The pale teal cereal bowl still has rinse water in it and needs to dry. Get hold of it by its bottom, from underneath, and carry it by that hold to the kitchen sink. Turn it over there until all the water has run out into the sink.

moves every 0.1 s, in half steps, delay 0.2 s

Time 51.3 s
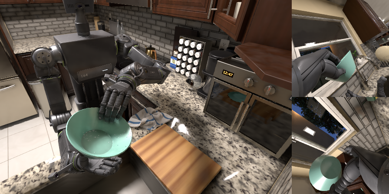C535 R463588314520402495588520456081t512469589i518610590m503611591r490611588l474605570e394634391 L471568326470561427494576565000t514465603i518453606m503457605r490455602l479452591e514588436

L547502558504496473500
L561508578506494466500e560472568
L573516589505492460500t496472484m500502499r500504499e564472583
L578528594504492459500
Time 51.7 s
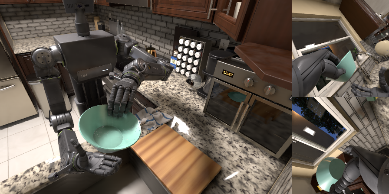C535 R463588313520402495588520456081t512469589i518610590m503611591r490611588l474605570e394634390 L477569332479565427501574567000t514465603i518453606m503457605r490455602l479452591e518586440

L580536596503496460500
L580546593501508470500t496472484i497525486r501505498
L578550589501520484500
L568550576500526494500
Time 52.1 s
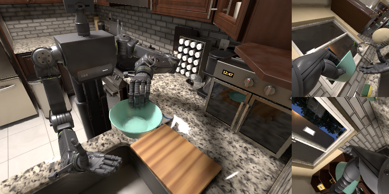C535 R463588314520402495588520456081t512469589i518610590m503611591r490611588l474605570e394634390 L493575349498569428517571568000t514465603i518453606m503457605r489456603l478452591e531583460

L557544565500526500500e529438593
L544542555500524500500e522402572
Re501498499 L530538541499520501500e509360540
L533530532499514501500e494332514
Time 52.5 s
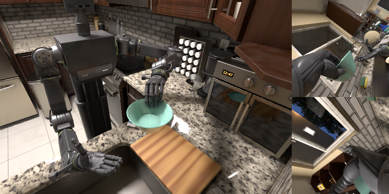C535 R464588314521402495588521456081t512469589i518610590m503611591r490611588l474605570e394634390 L502582359490570429528570566000t514465603i518453606m503457605r490456603l478452591e536578474

L540520528499506501500e486358500
L537518528500504500500
L527520527500508500500
L520522525500510500500
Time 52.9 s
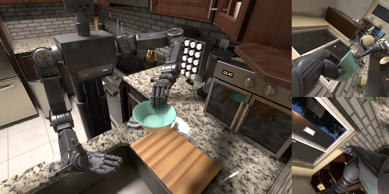C535 R463588314520402495588520456081t512469589i518610590m503611591r490611588l474605570e394634390 L507588364484569430533571562000t514466603i518453606m503457605r490456603l478452591e537555479

L520524525500512500500e499492499
L528542534500516500500e503510503
L541566546500524500500e507532504
L550590555500530500500e510552501
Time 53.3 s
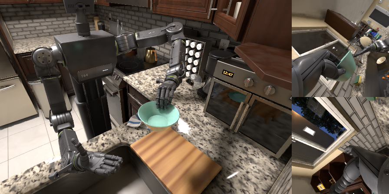C535 R464588314520402495588520456081t512469589i518610590m503611591r490611588l474605571e394634390 L512593369479569431537571560000t514466603i518453606m503457605r490456603l478452591e536549480

L551602556500534500500e510568493
L547612552501534499500e508584486
Re503498497 L540616545501532499500e504596476
L533618538500524500500e500598472
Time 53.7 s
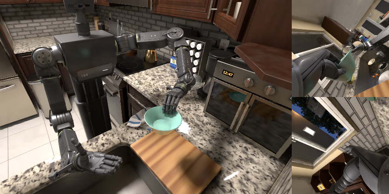C535 R464588314521402495588521456081t512469589i518610590m503611591r490611588l474605571e394634390 L520607377468569435546571553000t514466603i518453606m503457605r490456603l478452591e537556481

L524618530500516500500e494592469
L517608523e491580469
L510594516e489564472
L503574508
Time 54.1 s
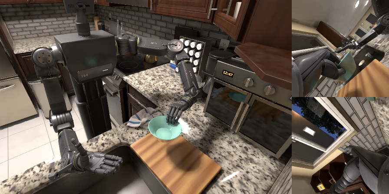C535 R464588314521402495588521456081t512469589i518610590m503611591r490611588l474605571e394634390 L526627383459570441553571547000t514466603i518453606m503457605r490456603l478452591e537571477

L500558506
L497540503
L499526501
L499512501
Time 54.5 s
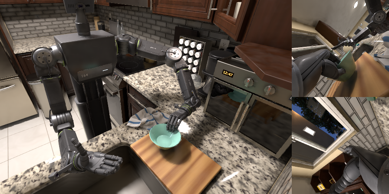C535 R464588314521402495588521456081t512469589i518610590m503611591r490611588l474605571e394634390 L527641384459570441553571546000t514466603i518453606m503457605r490456603l478452591e535582473

hold
Lm501502499r501506497
hold
hold
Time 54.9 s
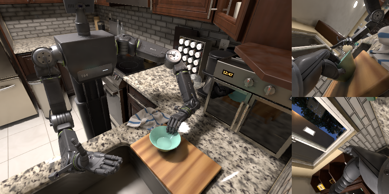C535 R464588314521402495588521456081t512469589i518610590m503611591r490611588l474605571e394634390 L527643384459570441554571546000t514466603i518453606m503457605r490456603l478452591e535583472

hold
hold
hold
hold
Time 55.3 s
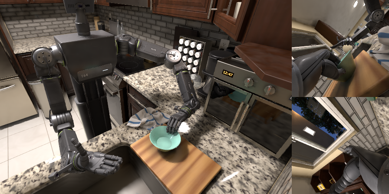C535 R464588314520402495588521456081t512469589i518610590m503611591r490611588l474605571e394634390 L527643384459570441554570546000t514466603i518453606m504457605r490456603l478452591e535583472

L499498501t497482492i498516493m500501500r500503499l500502499
Lt499497499i500503499m500501500r500501500l500501500
Lt500501500i501499500m500499500r500499500l500499500
Lt500502500i502499500m500498500r500498500l500498500
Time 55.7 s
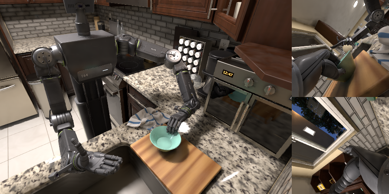C535 R464588314520402495588520456081t512469589i518610590m503611591r490611588l474605571e394634390 L527643384459570441554571546000t514466604i516453606m504456605r490456603l478452591e535583472

Lt500502500i501498500m500497500r500498500l500497500
Lt499502500i500498500m500497500r500497500l500497500
Lt499508500i500494499m500491500r500491499l499493500
Lt499511500i499490499m500489500l499491501
